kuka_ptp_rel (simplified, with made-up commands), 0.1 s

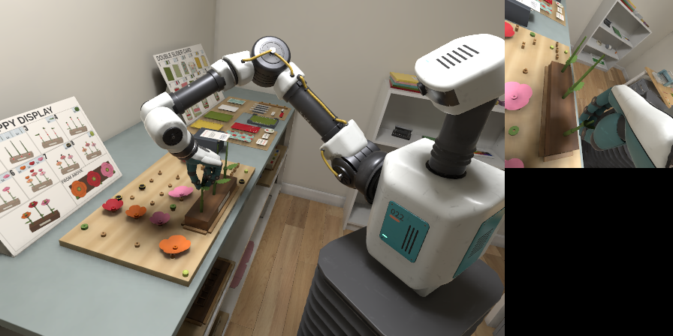R joints -18 132 90 -56 102 -10, 344 -429 157, -4 -2 -100, -98 -20 5, 7, tips 15 36 124, 23 58 125, 6 57 125, -10 42 60, -21 40 54. Torso joints 227. Base. Camera 653 218 618, -51 -71 -49, -84 53 11

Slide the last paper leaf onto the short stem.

PTP_REL {A1 -0.05, A2 -0.02, A3 0.06, A4 -0.02, A5 -0.09, A6 0.06}
GRIP(0.0)
